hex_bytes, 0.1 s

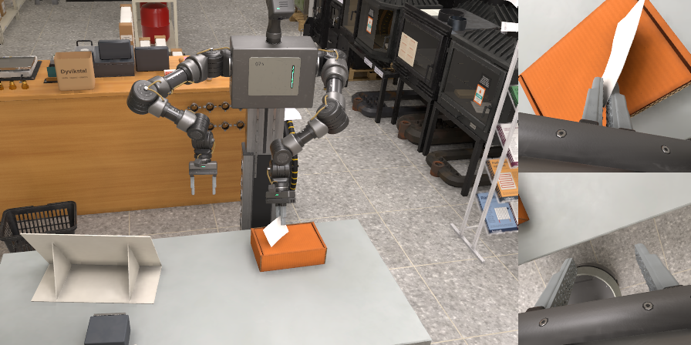R -178 1159 1736, 3 94 -34, -100 0 -9, 72. L 134 1211 1617, 7 84 -54, -78 39 49, 6. Base. Camera 2162, 2 52 85, 100 -4 0

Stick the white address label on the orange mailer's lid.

80080080080080080058D7E880880380A9477FEED3800800800
